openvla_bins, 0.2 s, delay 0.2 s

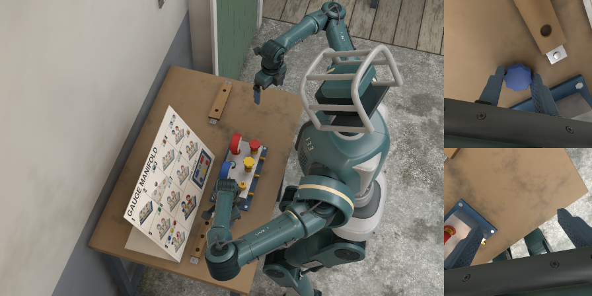R 166 -201 2032, 1 54 84, 72 -59 37, 110. L 16 235 1935, 1 53 85, -46 -75 48, 38. Base. Camera 1784, -1 -53 -85

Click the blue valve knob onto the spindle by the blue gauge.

128 128 128 128 128 128 254 129 113 108 128 128 129 66 128 128 128
